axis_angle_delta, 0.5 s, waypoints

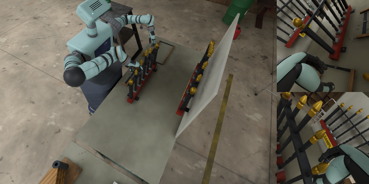R 397 -50 273, 9 1 -100, 87 49 8, 32, tips 12 17 105, 20 62 105, 5 62 105. L 302 420 142, 0 0 -100, -82 57 0, 32, tips 13 -17 104, 20 -62 105, 5 -62 105. Base. Camera 694 -620 1015, -23 49 -84, 88 48 4

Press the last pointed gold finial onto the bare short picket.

right position: -0.5 -1.7 4.5; gripper: 3.2; thumb: 0.0 0.0 0.0; index: 0.0 0.0 0.0; middle: 0.0 0.0 0.0
left position: -1.9 -1.5 -2.1; rotation: -0.01 0.01 -1.00 9.3; gripper: 3.9; thumb: 0.0 0.4 0.0; index: 0.0 -0.4 0.0; middle: 0.0 -0.4 0.0
base: 0.0 0.0 0.0
